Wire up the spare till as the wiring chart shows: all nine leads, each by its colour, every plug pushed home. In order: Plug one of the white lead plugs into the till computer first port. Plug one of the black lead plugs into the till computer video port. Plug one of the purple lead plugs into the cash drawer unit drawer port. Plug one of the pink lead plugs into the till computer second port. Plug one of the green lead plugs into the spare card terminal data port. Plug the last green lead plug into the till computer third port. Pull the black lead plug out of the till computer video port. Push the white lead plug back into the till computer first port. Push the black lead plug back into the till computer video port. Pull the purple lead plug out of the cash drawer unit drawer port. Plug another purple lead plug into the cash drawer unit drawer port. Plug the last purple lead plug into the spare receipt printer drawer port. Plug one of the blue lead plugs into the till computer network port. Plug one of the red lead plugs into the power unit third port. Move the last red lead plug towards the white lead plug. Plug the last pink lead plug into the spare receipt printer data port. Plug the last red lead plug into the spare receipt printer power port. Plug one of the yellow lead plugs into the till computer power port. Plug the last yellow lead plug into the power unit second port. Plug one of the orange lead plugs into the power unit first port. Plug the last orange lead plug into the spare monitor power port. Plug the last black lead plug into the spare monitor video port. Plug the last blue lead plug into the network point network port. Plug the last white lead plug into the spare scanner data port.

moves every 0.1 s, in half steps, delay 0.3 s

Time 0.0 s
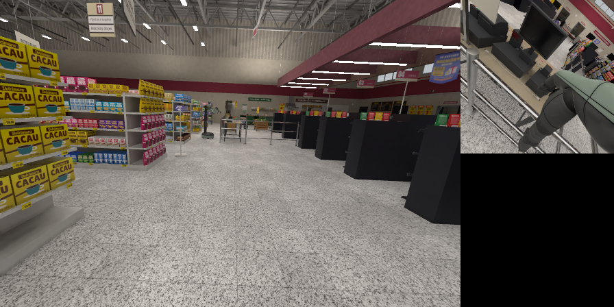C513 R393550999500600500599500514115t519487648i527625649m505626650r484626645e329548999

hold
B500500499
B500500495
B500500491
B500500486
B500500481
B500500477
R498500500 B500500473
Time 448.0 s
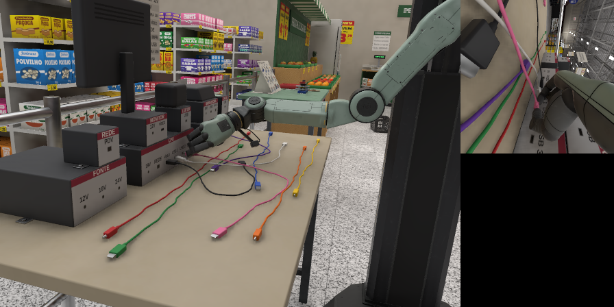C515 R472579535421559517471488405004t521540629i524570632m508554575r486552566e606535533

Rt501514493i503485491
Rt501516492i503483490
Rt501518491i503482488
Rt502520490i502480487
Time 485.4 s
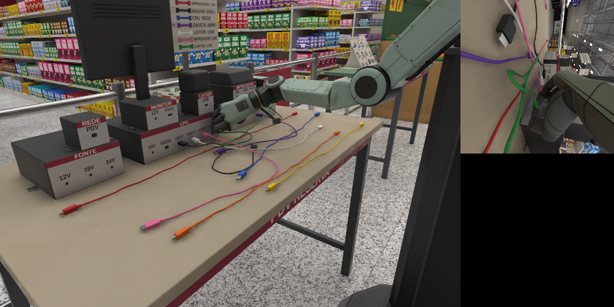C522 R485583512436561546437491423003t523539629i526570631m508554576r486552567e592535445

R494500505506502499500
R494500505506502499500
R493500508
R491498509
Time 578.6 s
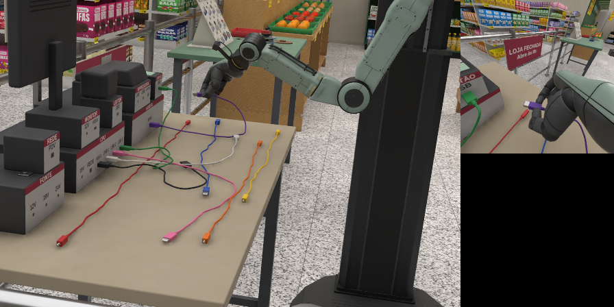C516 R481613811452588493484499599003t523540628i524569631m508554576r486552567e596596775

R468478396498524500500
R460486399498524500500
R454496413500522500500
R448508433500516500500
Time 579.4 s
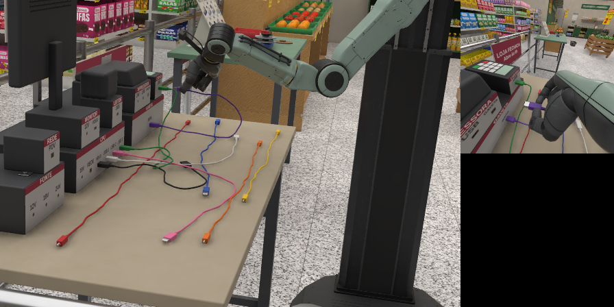C516 R466604770451587512521498598003t522540628i524569631m508555576r486552567e572580754

hold
Rt503519490i504481487
Rt503515492i503484490m500500499r500500499
Rt502511495i502488493m500500498r500501498
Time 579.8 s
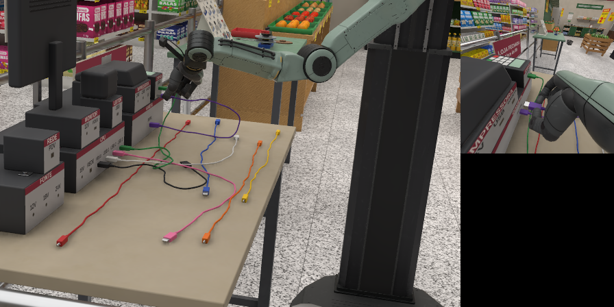C516 R456609766452587513524499597003t522540628i524569631m508555576r486552567e563570750

Rt501508496i500490494m500500499r500500499
hold
Rt502509496i502491495m500500501r500499501
R500500502
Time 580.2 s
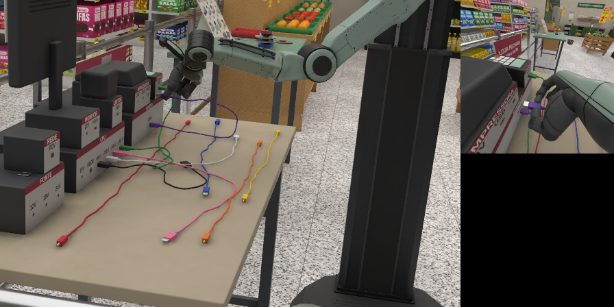C516 R456608766452587512523499597002t524540628i528568631m508555575r486552567e563571751

R490502503500502498500
R479502506502502496500
R479502508502502498500t502511496i502490494
R483500506502502498500t501510496i501491495
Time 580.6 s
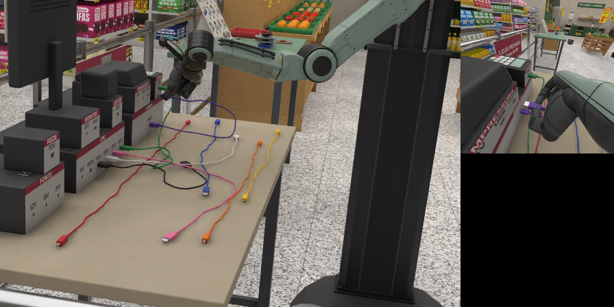C516 R456609766452587512523499597003t523540628i525568631m508555575r486552567e563571751

R486498503
R490498503i502490494
R492500503t502509496i502491495
R492500501
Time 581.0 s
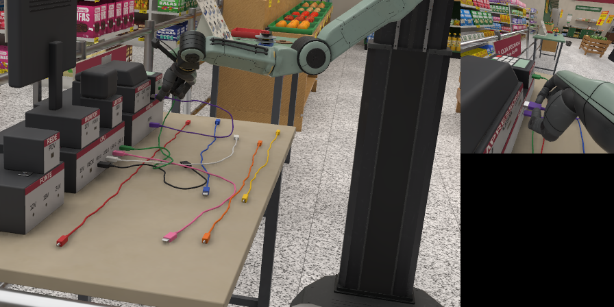C516 R452609768454588515525497597003t523540628i525568631m508555575r486552567e558565750

R492500501
R494498501
R496498502t502510496i502490494
Rt502513495i502488493
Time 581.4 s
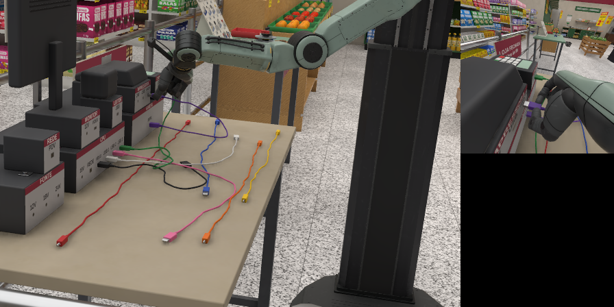C516 R450609768454588515525497597003t523540628i525568631m508555575r486552567e555561750

Rt502515493i502486491
Rt503517492i503484490
R498500500t504519491i504482489
Rt504521489i504480487
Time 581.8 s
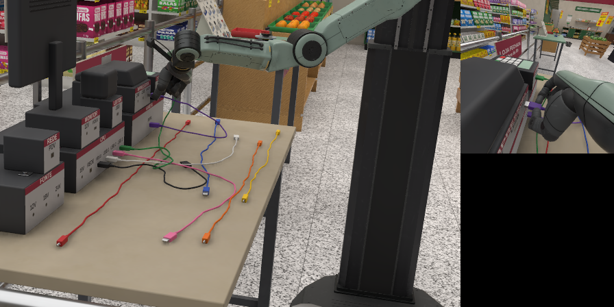C516 R449609768454588515525497597003t523540628i525569631m508555575r486552567e555560750

R496500500500504500500
R494500501500506498500i504480487
R492498499500506496500
R492498499
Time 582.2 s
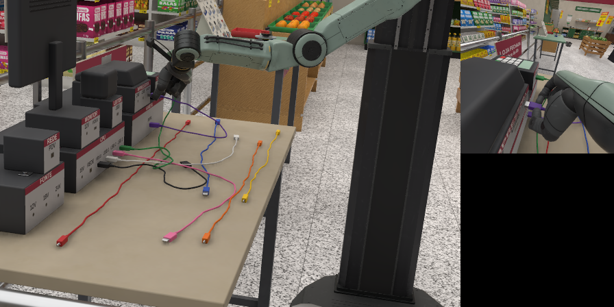C516 R449609768454588515525497597003t523540628i524569631m508555575r486552567e555560750

R492498501502502498500
R492498501
R490498501
R488498503
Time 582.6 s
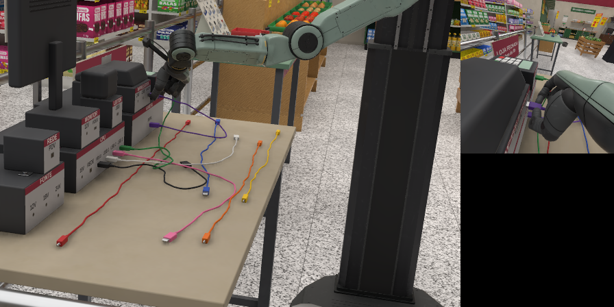C516 R448609768456588517529496596003t523540628i525569631m508555575r486552567e551555749

R488498503
R488498503
R488500503
R486500503
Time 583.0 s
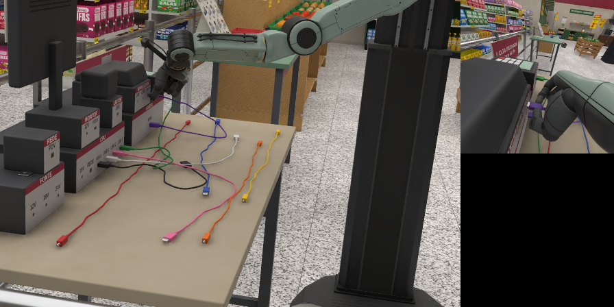C516 R448609768457588518529495596002t521540628i525569631m508555575r486552567e550552748

R486498503
R490498503
R488498503
Rt507520490
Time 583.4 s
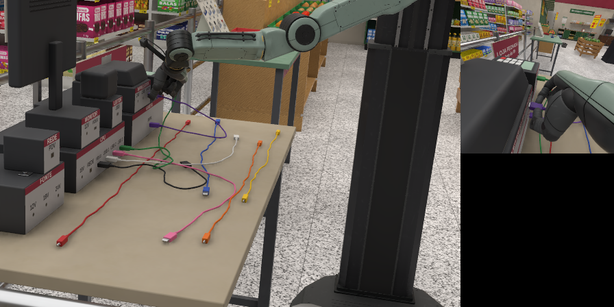C516 R446609768456588518529495596002t521541628i525569631m508555575r486552567e548549748

Rt504520490
R488500503
hold
hold
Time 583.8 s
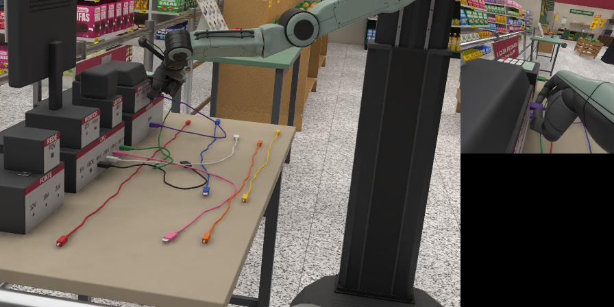C516 R446609768457588518529495596002t521541628i525569631m508555575r486552567e547547748

R496500502t504514494i503485491
R500500500t501504499i500495498
R500498502500500500500t499499500i498501500
R500496500t499499500
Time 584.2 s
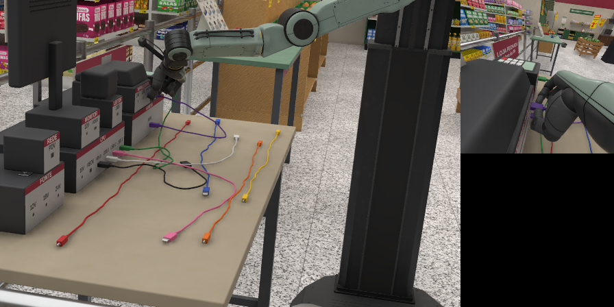C516 R446609768456588518529495595002t519541627i525569631m508555575r486552567e547546748

R504490500t501499500i499502500
R508480499t501499500i499501500
R516468498t501497500i499504499
R525462494t501494501i498508500m500499505r500498504
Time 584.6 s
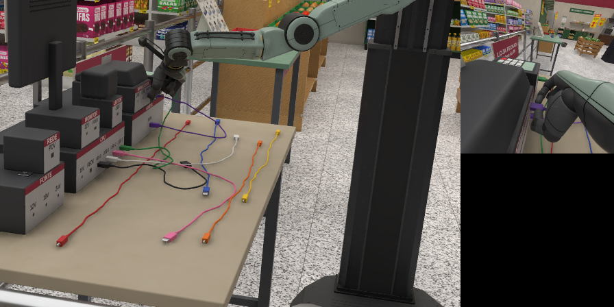C516 R446608768456588518529495595004t518539628i526570632m508555575r486552567e548549749

R532464485500494500500t502496500i499506499m500498509r500497507
R536470478500488500500t502499500m500498509r500498509
R537474474500486500500t502501500m500499508r500499507
R538478462500482500500m500500506r500500505
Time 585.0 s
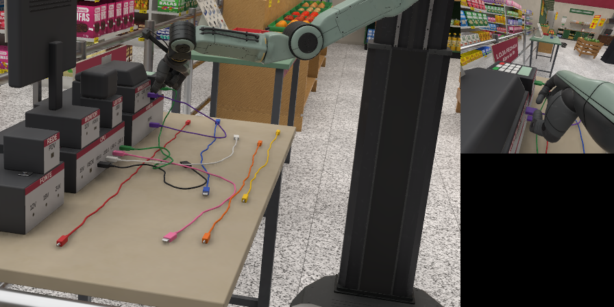C516 R449602768456588518529495596009t520536628i524574631m508554576r486551568e552556749

R544482446500472500500r500500503
R545488434500466500500r500500502
R541494428500464500500
R538498425500464500500r500500501
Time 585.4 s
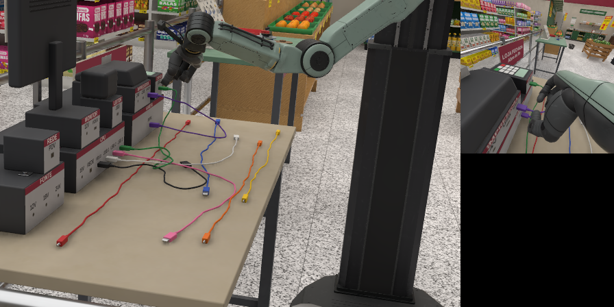C516 R457596761454588512518496598011t522535628i524578631m508552587r486549577e562568748

R536502425500464500500
R532506425500464500500
R530508425498464500500
R532510425498464500500
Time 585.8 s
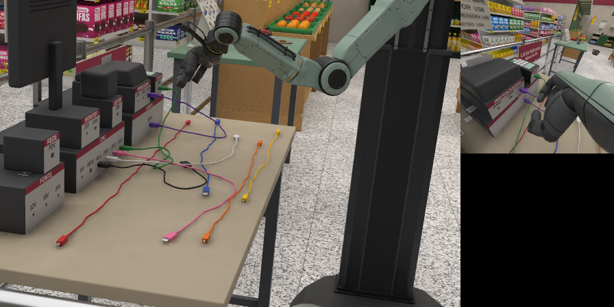C516 R467594745453588499491496599011t522535628i524578631m508552589r486549579e574579745

R529510427500464500500
R527512426498464500500
R524516426498464500500
R524518426498464500500
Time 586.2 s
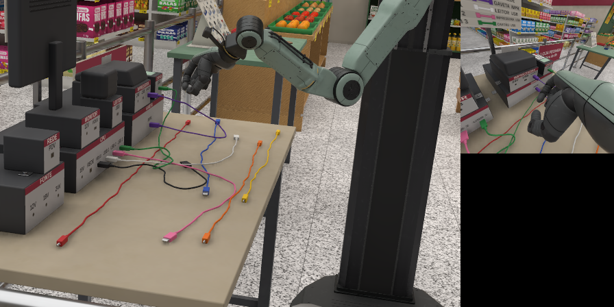C516 R474595728455588486464496593011t522535628i524578631m508552589r486549580e583586744

R522518426498464500500
R522522426498464500500
R522522426498464500500
R520524426498464500500
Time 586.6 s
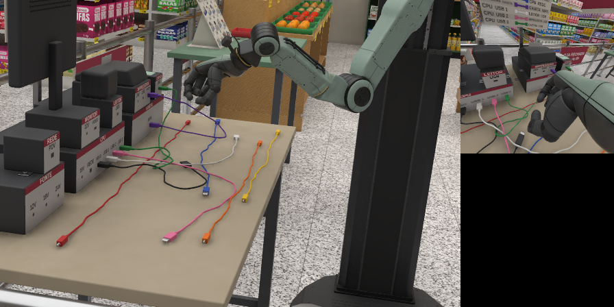C516 R480599711461588474439497579011t522535628i524578631m508552589r486549580e590589743

R518528425498464500500
R517530427498464500500
R517532429498464500500
R517536429498464498500
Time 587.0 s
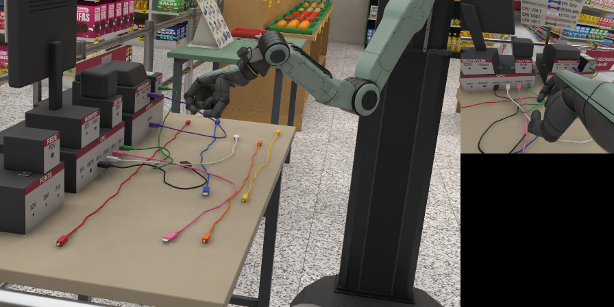C516 R485604693470588464420497560011t522535628i524578631m508552589r486549580e594591743

R517540431498464498500
R515546435498466500500
R512556437498468500500
R511562447498478500500
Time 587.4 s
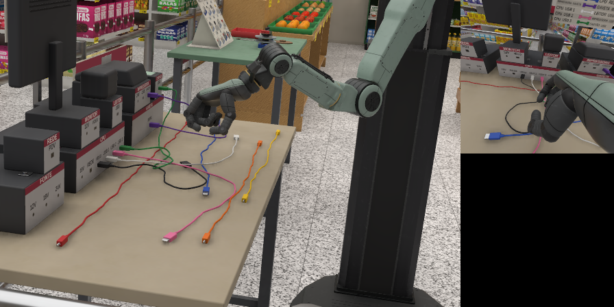C516 R490611677482588457406498535011t522535628i524578631m508552589r486549580e596592742

R508566465498490500500
R506552480
R503524492
hold
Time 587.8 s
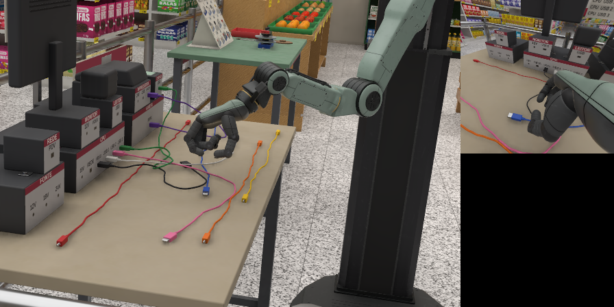C516 R494623663493588454401499513011t522535628i524578631m508552589r486549580e596591740

hold
hold
hold
R498510484
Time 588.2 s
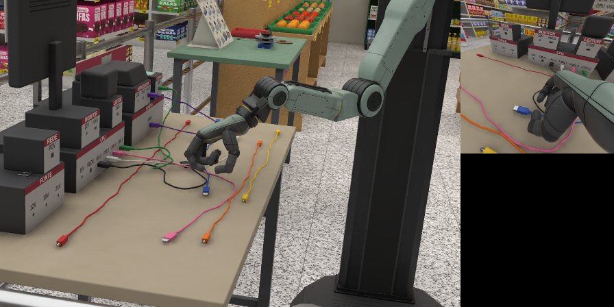C516 R495630660493588453401499512011t522535628i524578631m508552589r486549580e596591740

R495520467502502500500
R495526465
R499530474
R499530486
R501526494
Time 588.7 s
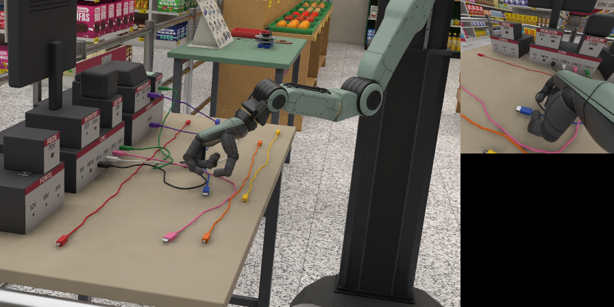C516 R494632657493588454401499513011t522535628i524578631m508552589r486549580e595590737

R500520496
R500516498
R500510498
hold
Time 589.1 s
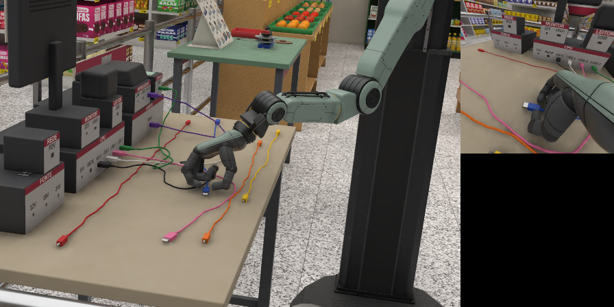C516 R494639652493588454401499513011t522535628i524578631m508552589r486549580e594588735

Rt499499501i499500500
Rt499499502
Rt500501501i500498500
Rt500504501i501495500
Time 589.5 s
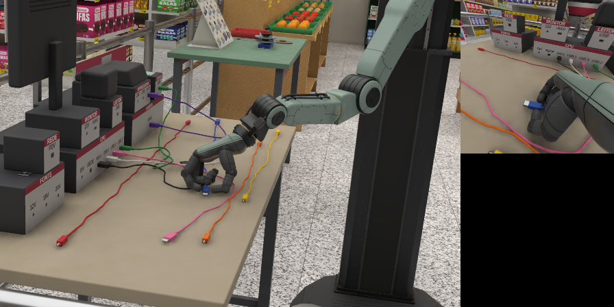C516 R494640652493588454401499513010t523536628i524578630m508552589r486549580e594588734

R500508500
Ri500495500
Rt499502501i500495500
Ri500495500
R500508502t499497501i500499500
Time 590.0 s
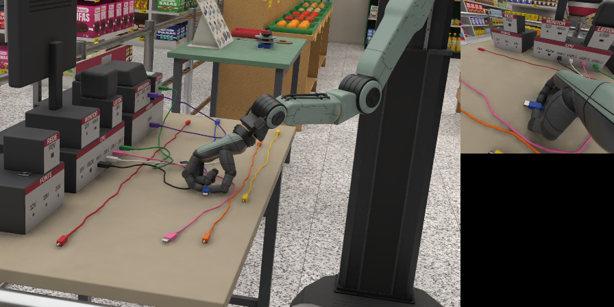C516 R494640652493588454401499513005t523539628i524573630m508552589r486549580e594588734

Rt500505497i502493496m500500498r500500498
Rt501514493i503487492m500500496r500500496
Rt501520490i504482489
Rm500500496r500500496
Rt501520490i503481488m500500496r500500497
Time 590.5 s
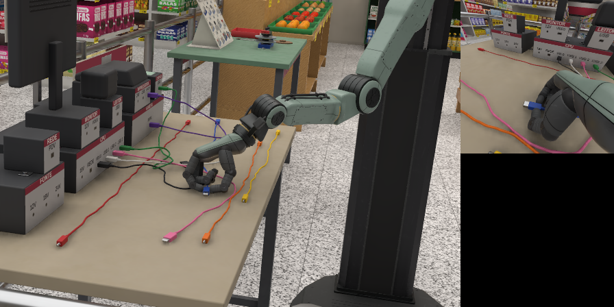C516 R493640652493588454401499513003t524539628i524570630m508552589r486549579e593588734

Ri504481489m500500496r500500497
Rm500500496r500501497
R498504498t501520490m500500496r500501497
R495494485
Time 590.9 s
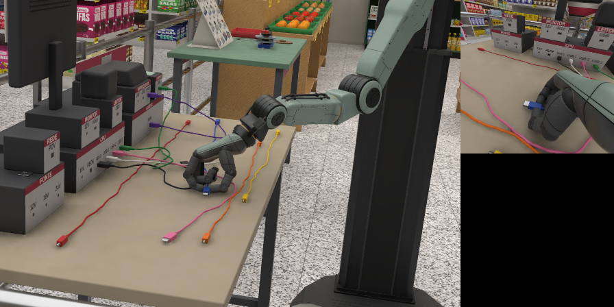C516 R493640652493588454401498513002t524540627i524569630m508553583r486549574e594588734

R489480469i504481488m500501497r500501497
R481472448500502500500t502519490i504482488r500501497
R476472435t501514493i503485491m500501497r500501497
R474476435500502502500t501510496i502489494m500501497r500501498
